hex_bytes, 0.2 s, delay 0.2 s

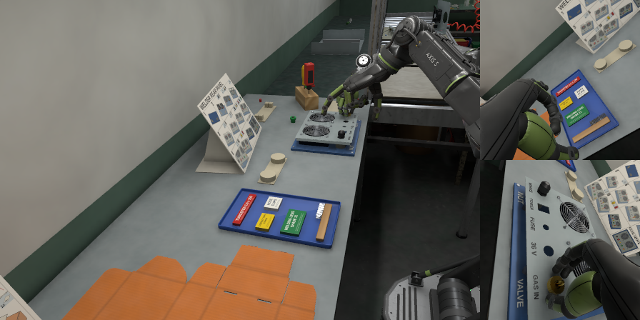R 439 619 1552, -2 100 -2, -78 -2 -63, 31, tips 15 24 125, 23 69 126, 6 70 125, -10 41 66, -21 39 59. L 277 360 888, 1 100 0, 93 -1 -37, 61, tips 14 -6 125, 19 -31 88, 4 -132 119, -9 -33 68, -19 -34 62. Base. Camera 690, -3 47 88, 100 7 0

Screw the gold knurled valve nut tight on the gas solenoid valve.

800800800800800800C1D8028587F38007B47F38007D37F68008008008008008008008008008008008005D9800800800800800800800800800800800800800800800800800800
